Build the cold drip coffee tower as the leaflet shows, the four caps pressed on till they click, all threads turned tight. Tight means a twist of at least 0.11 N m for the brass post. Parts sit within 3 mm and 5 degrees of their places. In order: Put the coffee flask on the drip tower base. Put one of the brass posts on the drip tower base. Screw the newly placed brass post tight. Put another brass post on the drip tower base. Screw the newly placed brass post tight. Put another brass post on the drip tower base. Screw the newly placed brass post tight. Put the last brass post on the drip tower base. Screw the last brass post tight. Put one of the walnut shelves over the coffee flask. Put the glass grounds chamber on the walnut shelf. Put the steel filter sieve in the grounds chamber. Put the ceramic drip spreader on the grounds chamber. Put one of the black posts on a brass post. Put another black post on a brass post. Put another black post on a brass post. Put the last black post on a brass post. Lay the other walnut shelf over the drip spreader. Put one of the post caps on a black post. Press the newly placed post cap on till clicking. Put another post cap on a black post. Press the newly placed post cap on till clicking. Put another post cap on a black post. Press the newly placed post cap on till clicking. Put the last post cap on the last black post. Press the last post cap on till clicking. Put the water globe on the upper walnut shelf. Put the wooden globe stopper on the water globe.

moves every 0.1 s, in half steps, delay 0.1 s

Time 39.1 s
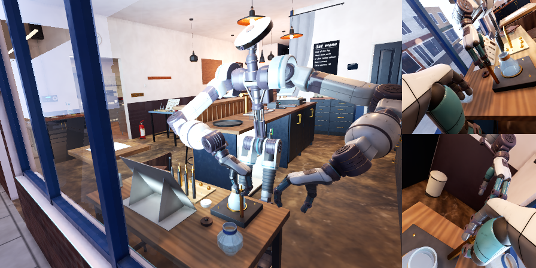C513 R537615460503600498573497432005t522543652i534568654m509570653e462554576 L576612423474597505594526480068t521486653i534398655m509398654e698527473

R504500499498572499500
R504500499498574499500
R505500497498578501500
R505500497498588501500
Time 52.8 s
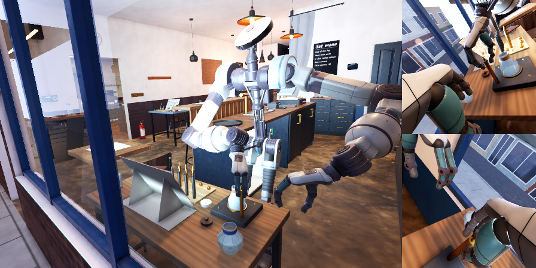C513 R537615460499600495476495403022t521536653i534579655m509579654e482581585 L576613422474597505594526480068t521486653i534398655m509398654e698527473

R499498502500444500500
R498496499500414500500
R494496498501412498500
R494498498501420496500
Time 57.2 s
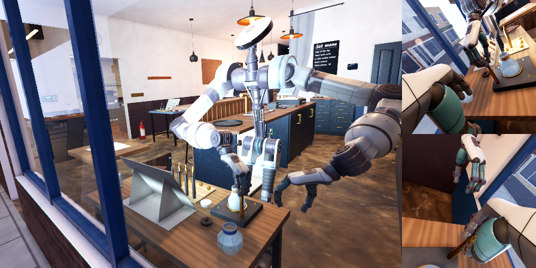C513 R536615461502600497531496405005t520545653i534572654m509569653e465564584 L576613423474597505594526480068t521486653i534398655m509398654e698527473

R505502497497594503500
R505500497497570503500
R503500497497532503500
hold
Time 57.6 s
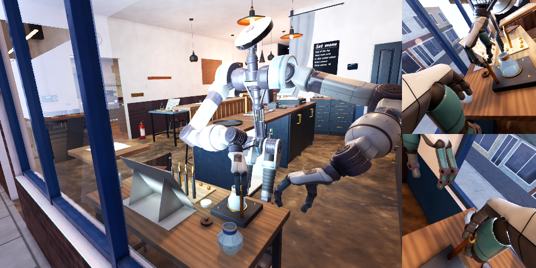C513 R537615461500600496477496403005t520545653i534572654m508569653e479578585 L577612423474597505594526480068t521486653i534398655m509398654e698527473

hold
Rt503517494i499491497m500495498
Rt501508498i499496499m500498499
Rt499500500i499500500m500501500
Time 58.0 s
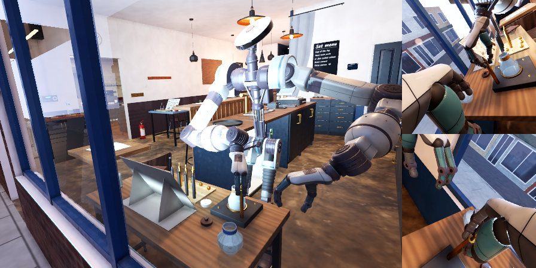C513 R537615461499600495476495403005t520544653i534571654m509569653e480579585 L576612423474597505594526480068t521486653i534398655m509398654e698527473

Rt500499500i499501500
Ri500501500m500501500
Ri500501500m500501500
Rt500500499i500502500m500502500
Rt501495499i500506500m500507500
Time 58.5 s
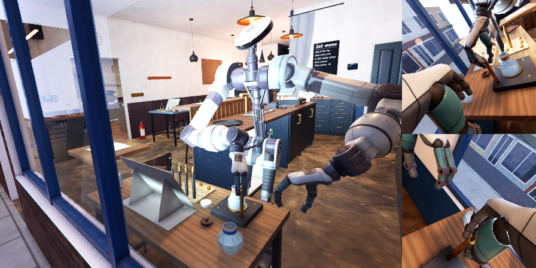C513 R537615460499600495476495403010t520541654i533573654m508571654e480579584 L576613423475597505594526480068t521486653i534398655m509398654e698527473

Rt502494499i500506500m500509500
Ri500504500m500506501
R500500500500498500500t501499500i500501500
R500500500502468501500t500501501
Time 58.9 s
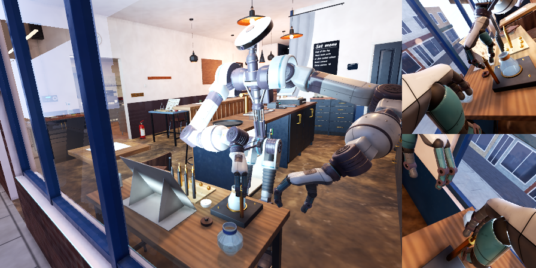C513 R537615460499600495476495403022t521536653i533579654m508579654e480579584 L576613423474597505594526480068t521486653i534398655m509398654e698527473

R498498501502428501500e428442505
R494494500501410498500
R494496500501414496500
R496498499501422496500m501500500
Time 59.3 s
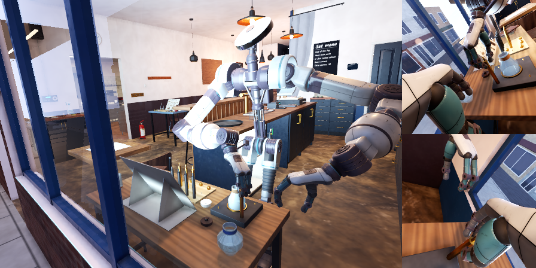C513 R537615461500600496534496406021t521537654i533579654m508579654e466565584 L576612423475597505595526480068t521486653i534398655m509398654e698527473

R497498497501426496500
R497498495501428496500
R497498495501430496500
R497498497501430496500
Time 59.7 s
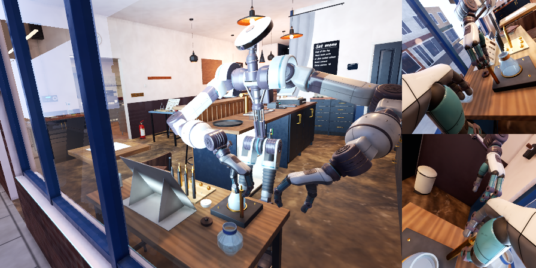C513 R537615460502600497573496432021t521537654i533579654m509579654e461555578 L576613423475597505595526480068t521486653i534398655m509398654e698527473

R497498497501426498500
R499500498502420499500
R501498496502414499500
R503498497502402501500
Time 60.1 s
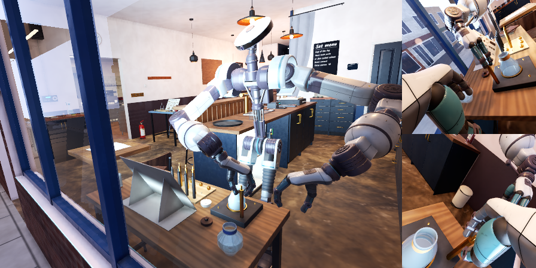C513 R536615460505600498598495483021t521537654i533579654m509579654e467552567 L576613423475597505595526480068t521486653i534398655m509398654e698527473

R503500497503392503500e587454389
R504500495503386503500
R504498495503382503500
R504498499503382503500e609444408
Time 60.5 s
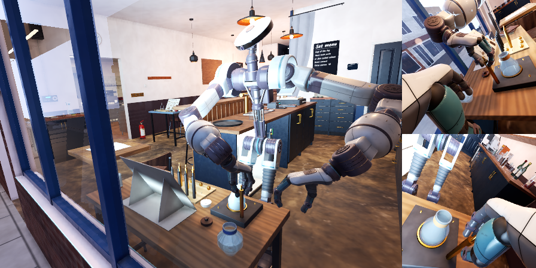C513 R536615460505600501580495560021t521537654i533579654m509579654e484544546 L576613422475597505595526480068t521486653i534398655m509398654e698527473

R502496499501386504500t500502500m500499500
R501494498503426505500t500506500i500496500m500495500
R502498501503472505500
Rt500506500i500496500m500495500
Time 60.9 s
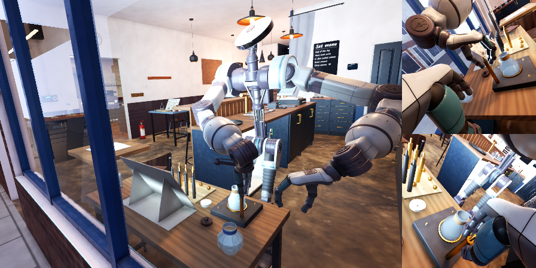C513 R537615460502600504527495596015t521540654i533577654m509576655e501535532 L577613423474597505594526480068t521486653i534398655m509398654e698527473

Rt500501500i500496500m500495500
Ri500496500m500495500
R500500500i500498500m500495500
Rt501506498m499499499
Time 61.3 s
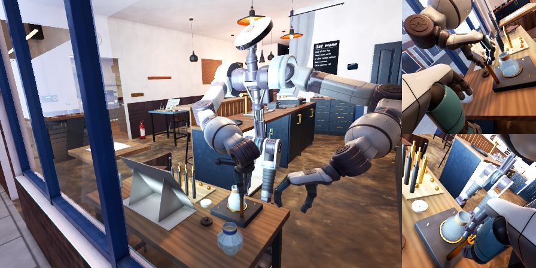C513 R537615460501600505526495596010t521541654i534573655m510571655e502535531 L576613423475597505594526480068t521486653i534398655m509398654e698527473

Rt502514496i499496498m499497497
Rt502520494i499492497m499494496
R500500500500504500500t503520494i498491497m500493497
R499502502500544500500
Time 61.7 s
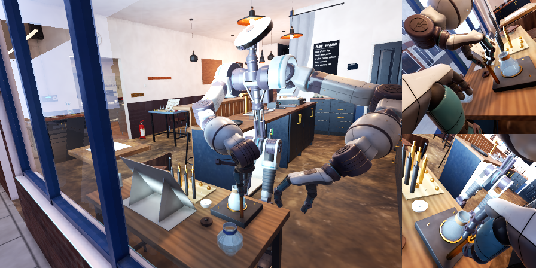C513 R537615459501600505526495596006t520545653i534573654m509570653e502535531 L576613422475597505594526480068t521486653i534398655m509398654e698527473

R497504503500590500500i498491497e433532548
R496504505499614498500t502518494e398532569
R496504505499620498500
R498504506499618496500e388546606
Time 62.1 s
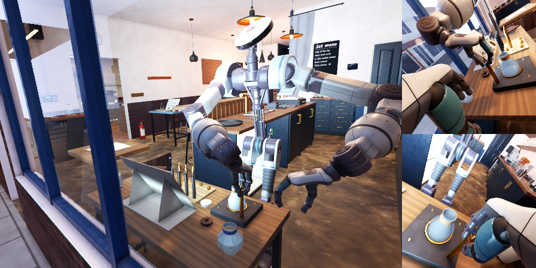C513 R536615459502600503580497560005t521545653i534573654m509568653e490539539 L576613423474597505594526480068t521486653i534398655m509398654e698527473

R498504506499614496500
R500504506497604495500
R501504504497592495500e429526592
R503502505497584497500
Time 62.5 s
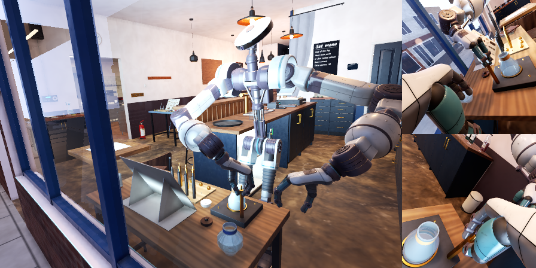C513 R536615460503600500599497483005t520545653i534572654m509568653e470548561 L576613423474597505594526480068t521486653i534398655m509398654e698527473

R503502503497578497500
R505504504497574497500e482544566
R505504504497572497500e510578567
R505504504498572499500e521578558
